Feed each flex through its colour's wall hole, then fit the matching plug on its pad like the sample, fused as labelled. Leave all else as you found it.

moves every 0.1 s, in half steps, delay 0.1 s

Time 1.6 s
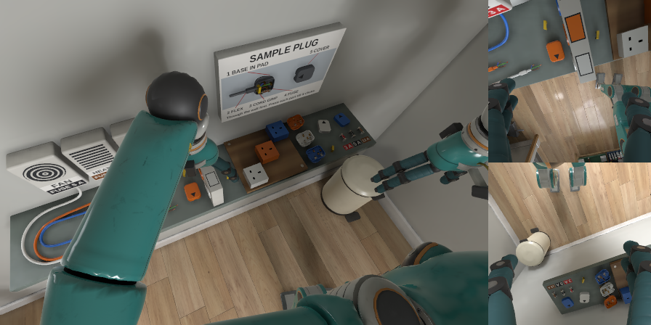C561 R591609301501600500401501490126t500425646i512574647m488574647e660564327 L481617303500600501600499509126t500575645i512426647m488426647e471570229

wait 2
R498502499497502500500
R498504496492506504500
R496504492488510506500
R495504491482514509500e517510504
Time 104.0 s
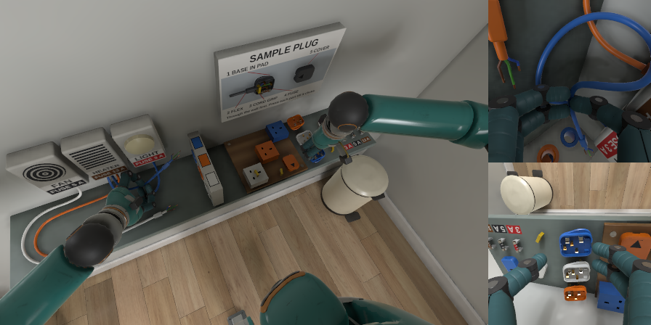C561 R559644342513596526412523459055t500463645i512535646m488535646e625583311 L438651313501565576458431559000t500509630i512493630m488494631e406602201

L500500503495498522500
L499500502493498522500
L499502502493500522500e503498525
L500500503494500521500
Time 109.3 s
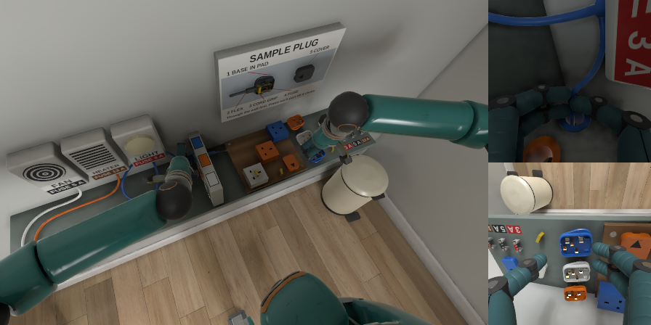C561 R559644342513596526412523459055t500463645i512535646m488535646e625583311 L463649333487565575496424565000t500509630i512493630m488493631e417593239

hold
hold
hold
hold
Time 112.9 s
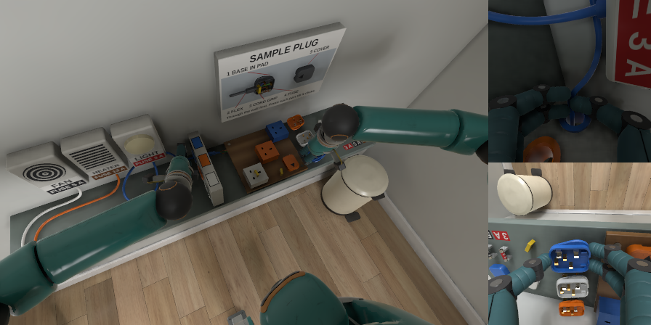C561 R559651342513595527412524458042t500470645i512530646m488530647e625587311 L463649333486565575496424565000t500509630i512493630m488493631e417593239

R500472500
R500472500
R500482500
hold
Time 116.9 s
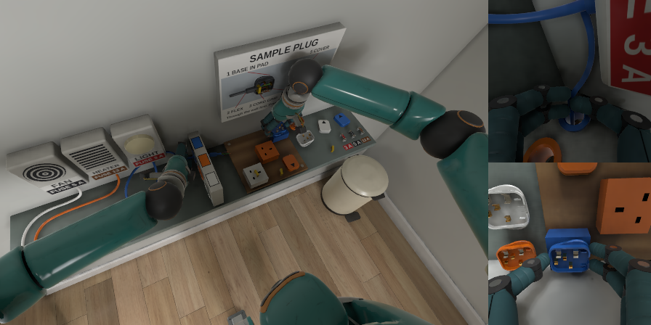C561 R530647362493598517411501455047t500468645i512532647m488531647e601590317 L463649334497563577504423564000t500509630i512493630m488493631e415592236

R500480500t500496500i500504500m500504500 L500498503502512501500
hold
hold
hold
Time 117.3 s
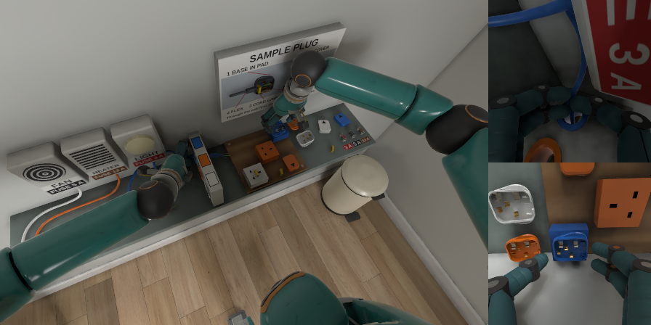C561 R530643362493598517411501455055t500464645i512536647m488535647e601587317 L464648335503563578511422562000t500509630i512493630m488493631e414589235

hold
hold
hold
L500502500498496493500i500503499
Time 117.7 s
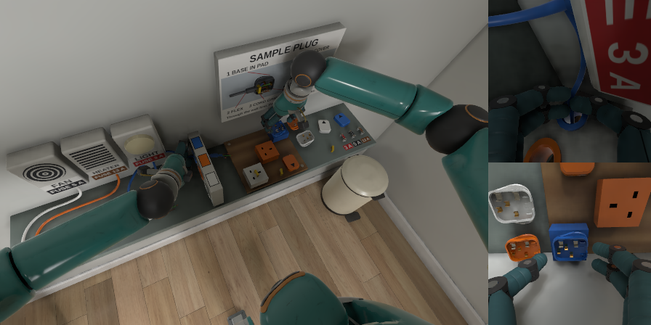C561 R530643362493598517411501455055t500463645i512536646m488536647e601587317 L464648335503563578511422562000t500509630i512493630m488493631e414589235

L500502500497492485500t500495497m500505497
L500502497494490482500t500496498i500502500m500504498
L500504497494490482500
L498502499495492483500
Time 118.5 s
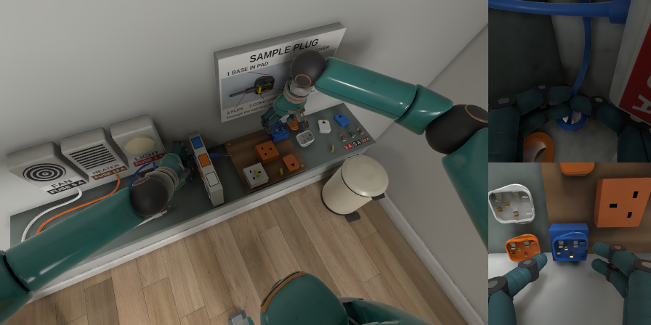C561 R530643362493598517411501455055t500463645i512536646m488536647e601587317 L464649334509567574485427567000t500509630i512493630m488493632e414591234

L498502499495490483500
L500502497494492482500
L498502499495492483500e497494498
L498502499497494490500
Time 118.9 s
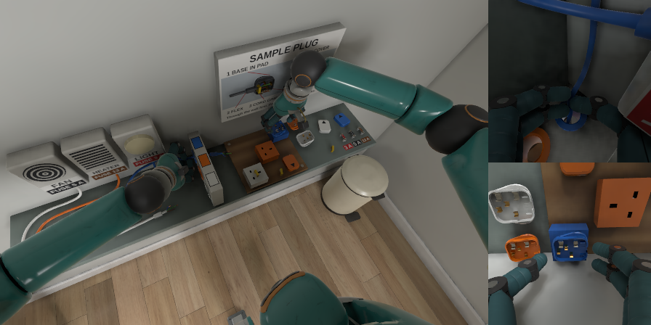C561 R530643362493598517411501455055t500463645i512536646m488536647e601587317 L464650334512568572473432568000t500509630i512493630m488493632e413591233

hold
hold
Li500501500
R497498498500498500500t500504500i500496500m500496500
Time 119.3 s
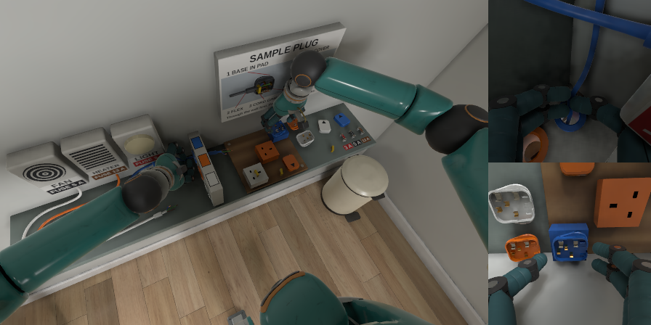C561 R530643362493598517411501455055t500463645i512536646m488536647e601587317 L464650334513568572468434568000t500509630i512493630m488493632e413590233

R484492482505486497500t500512500i500488500m500488500
R470484466512474494500m500488500
R464484462515468494500t500512500i500488500m500487500
R464486464515466494500t500505500i500496500m500496500
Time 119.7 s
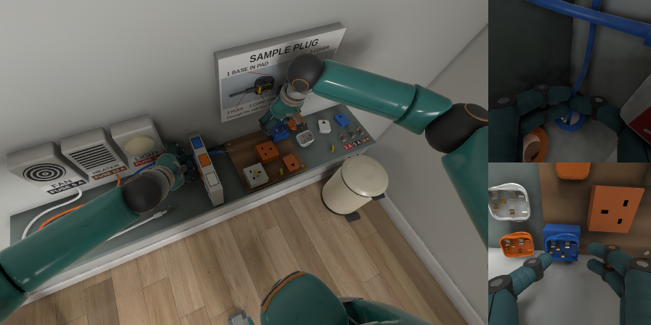C561 R527641358493598520416505447039t500472645i512528647m488527647e601586317 L464650334513568572469434568000t500509630i512493630m488493632e413590233

R465490467513466493500t500507498i500495498m500494498
R465492470513468493500t500502500i500497500m500496500
R464492472513466493500t500504500i500496500m500495500
R464494472515466494500t500502501
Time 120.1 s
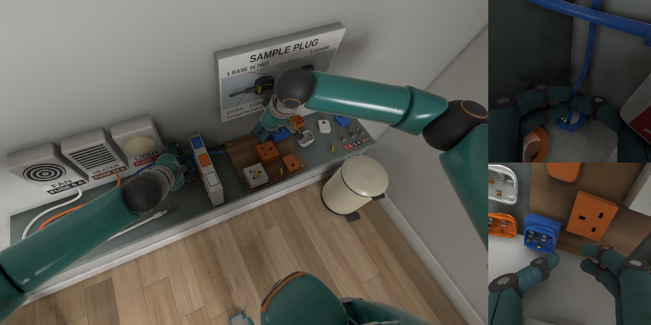C561 R520638351492595529432516429024t500480644i512521646m488520646e598585318 L464650334513568572469434568000t500509630i512493630m488493632e413590233

R464496472515466494500t500501500i500499500
R465496473513466493500t500511496i500491497m500490497
R467494474513468493500t500501500i500498500m500499500
R465496473515468494500t500507498i500495499m500494498
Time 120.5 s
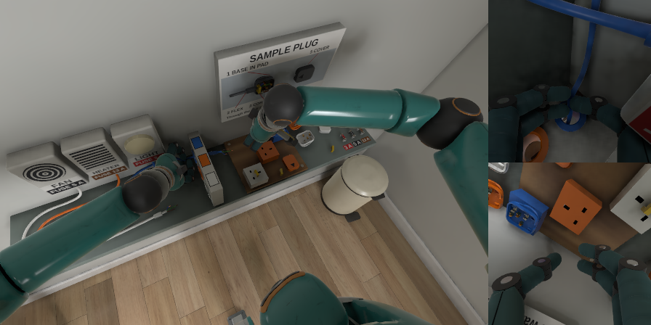C561 R512637345488592537453528416017t500483644i512518646m488516646e594584318 L464650334513568572469434568000t500509630i512493630m488493632e413590233

R464498472515466494500t500495502i500502501m500505501
R464496474513466493500i500502501m500504501
R464496474513468493500
R465498473513468493500t500498501
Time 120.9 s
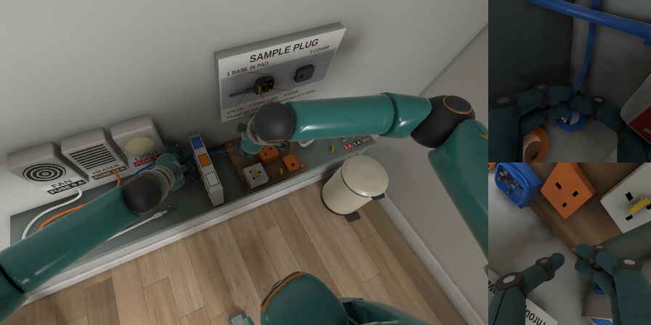C561 R504636339483588543477539411014t500484644i512516646m488515646e589583318 L464650334513568572469434568000t500509630i512493630m488493632e413590233

R464496474515466494500
R463496473515466494500
R461500475513466493500
R459506478512468494500
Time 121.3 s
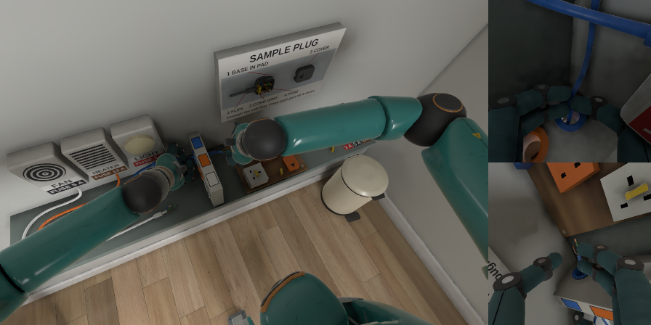C561 R496635333476584548501549413018t500482645i512517646m488517646e584581318 L464650334513568572469434568000t500509630i512493630m488493632e413590233

R462520493511478496500
R467532507507486498500
R481524508
hold
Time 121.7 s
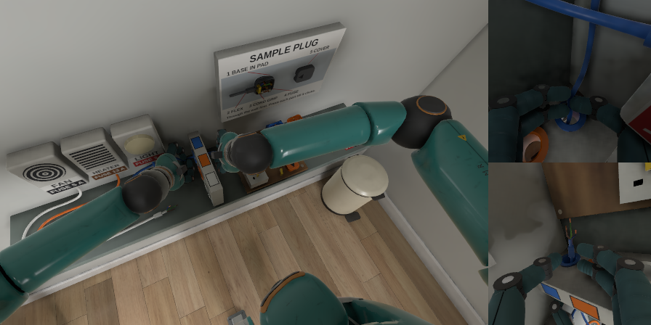C561 R488639332470582549518556419018t500482645i512517646m488517646e579583317 L464650334513568572469434568000t500509630i512493630m488493632e413590233

R500500500
R500500500
hold
R500502503
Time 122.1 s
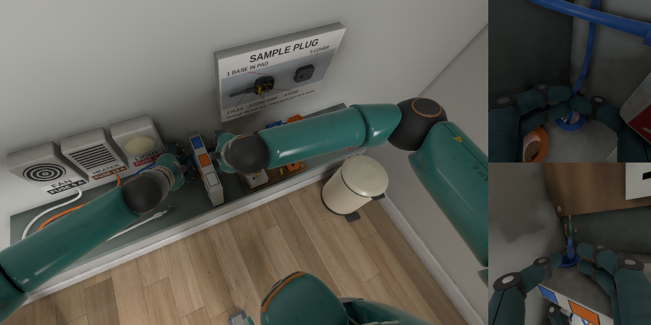C561 R487640332470582549519556419018t500482645i512517646m488517646e578584317 L464650334513568572469434568000t500509630i512493630m488493632e413590233

R498510509497494498500
R498520516495490496500
R498524516497492498500
R496520512498496499500
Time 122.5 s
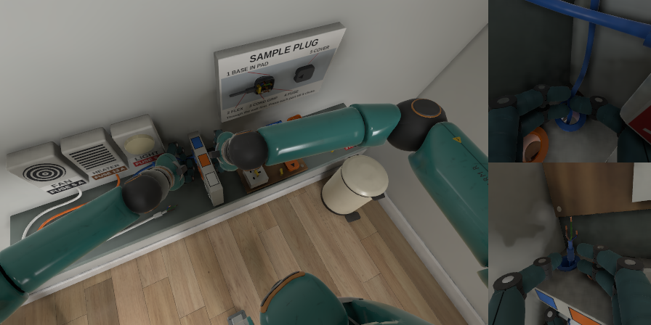C561 R487643334469583546523554419018t500482645i512517646m488517646e579585317 L464650334513568572469434568000t500509630i512493630m488493632e413590233

R494518511
R494516508
R496510505
hold
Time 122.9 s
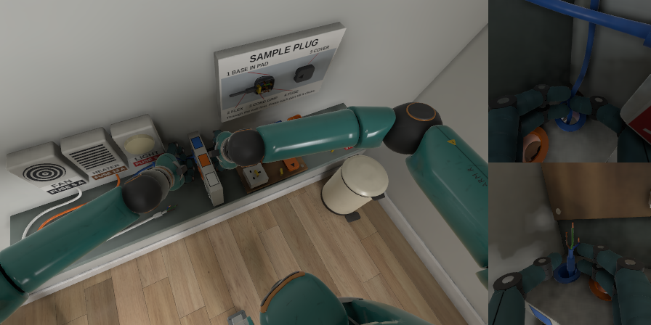C561 R485647336469584545524553419018t500482645i512517646m488517646e578587316 L464650334513568572469434568000t500509630i512493630m488493632e413590233

hold
Rt500504500i500496500m500496500
Rt500505500m500495500
Ri500496500
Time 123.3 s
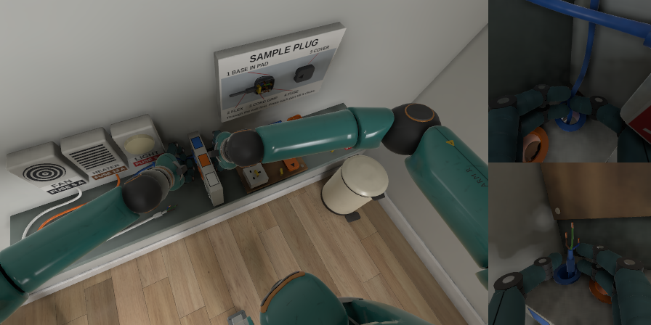C561 R485647336469583545524553419015t500483645i512516646m488515647e578587316 L464650334513568572469434568000t500509630i512493630m488493632e413590233

Rt500505500i500495500m500495500
Rt500505500m500495500
Rt500505500i500495500m500498500
Rt500499500i500495500m500500499
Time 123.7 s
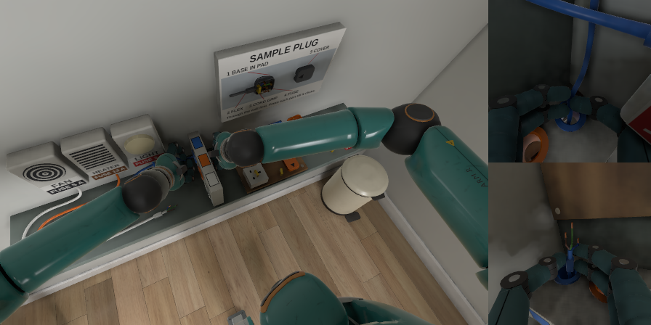C561 R485647336469583545524553419006t500488646i512511647m488512647e578587316 L464650334513568572469434568000t500509630i512493630m488493632e413590233

Rt500506497i500496498m500494497
Rt500516492i500490495m500486494
Rt500525486i500485491m500480491
R500500500498500499500t500526485i500483491m500479490
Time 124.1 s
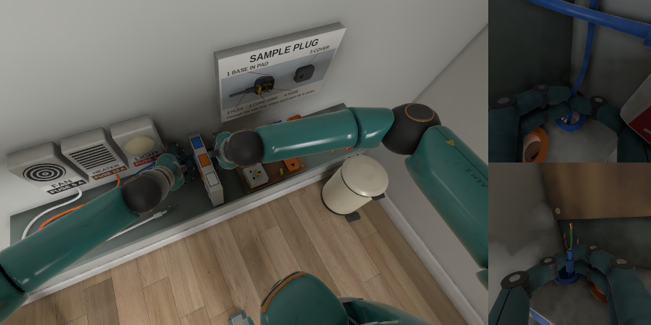C561 R485647336469583545524553419003t500489645i512509646m488511646e578587316 L464650334513568572469434568000t500509630i512493631m488493632e413590233

R500500500488500496500
R502500501477502494500t500521488i500486493m500481491
R502498501472504493500t500515493i500490496m500484494
R502500501472504493500
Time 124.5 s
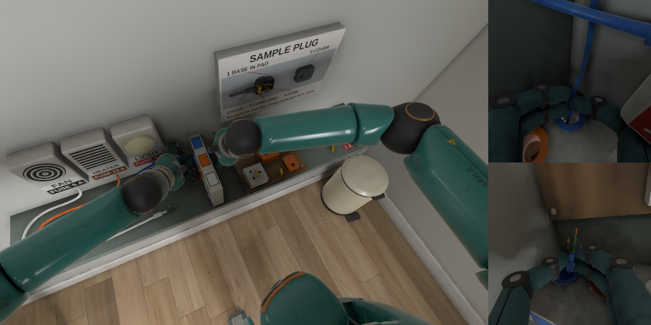C561 R485647336472590534525540412001t500491644i512507645m488511646e576586316 L464650334513568572469434568000t500509630i512493631m488492632e413590233

R502500501472504493500m500484493
R502500501472504493500t500516492
R502500501473502492500
R502500501473502492500
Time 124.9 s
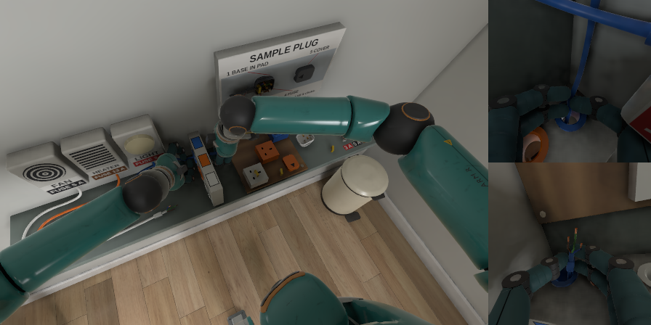C561 R486647336478596515524520405001t500491644i512508646m488511646e573586315 L464650334513568572469434568000t500509630i512493631m488492632e413590233

R500500500484502495500t500517492i500489495m500483493
Rt500514493i500491496m500486494
Rt500505498i500497499m500495499
R503500500500500500500t500499500i500501500m500501500
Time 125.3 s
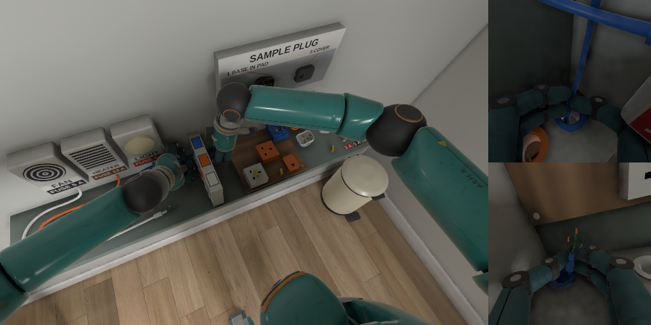C561 R486647336480598508524513404002t500490645i512508646m488511646e571586315 L464650334513568572469434568000t500509630i512493631m488492632e413590233

Rt500498500i500502500m500502500
R500500500t500497500i500503500m500504500
Rt500496500i500504500m500504500
Rt500495500i500507500m500504500
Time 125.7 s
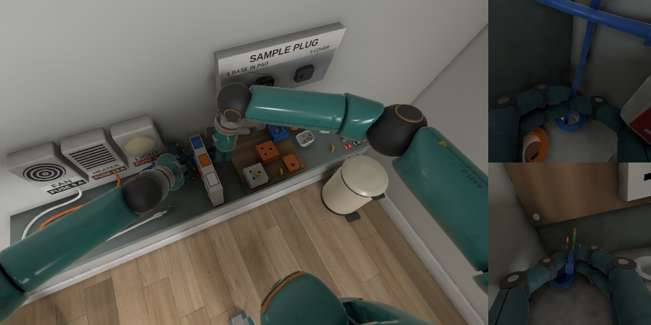C561 R486647336480598508524512404009t500486645i512511646m488514647e571586315 L463650334513568572469434568000t500509630i512493631m488492632e413590233

hold
Rt500497500
hold
R500498500502500501500
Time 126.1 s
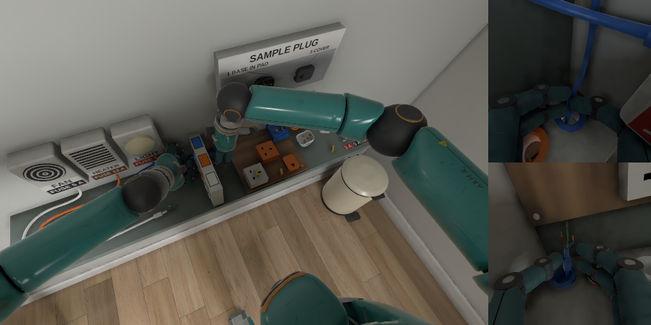C561 R486647336480598508524513404017t500482645i512517646m488517647e571586315 L464650334513568572469434568000t500509630i512493631m488492632e413590233

R505488497513494503500
R509478495525488507500e534478512
R509478492533488510500
R507486491533490510500
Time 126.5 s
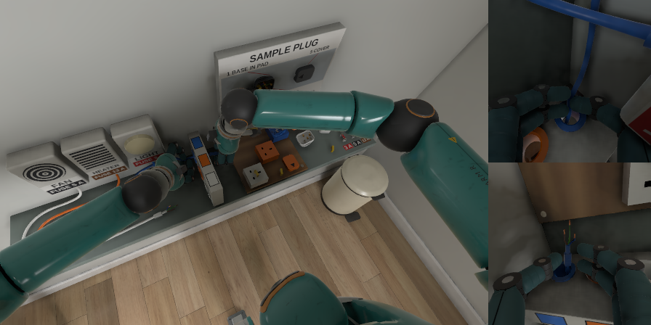C561 R487644335476595519528525408018t500482645i512517646m488517647e575584316 L464650334513568572469434568000t500509630i512493631m488492632e413590233

R505492491533490510500
R506492492533490510500
R505496491533492510500
R505498491533494513500
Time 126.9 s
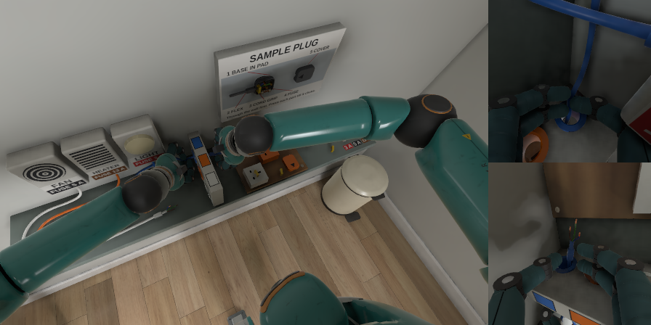C561 R488642334466586539532550419018t500482645i512517646m488517647e581582317 L464650334513568572469434568000t500509630i512493631m488492632e413590233

R505504491533496513500
R505508491534500512500
R503510492533500513500
R502510491534500514500
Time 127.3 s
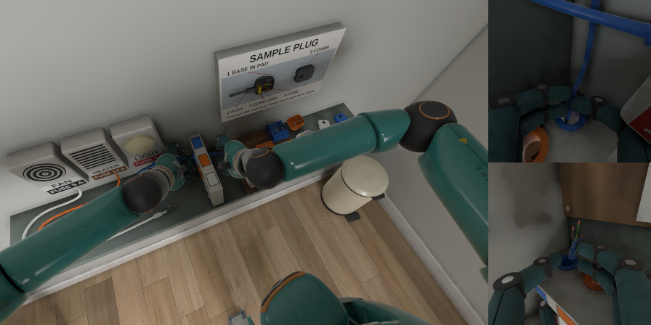C561 R489642332457568560527573437018t500482645i512517646m488517647e585587317 L464650334513568572469434568000t500509630i512493631m488492632e413590233

R503512492534500514500
R502512491533500513500
R501510493533500513500
R502512494536500513500
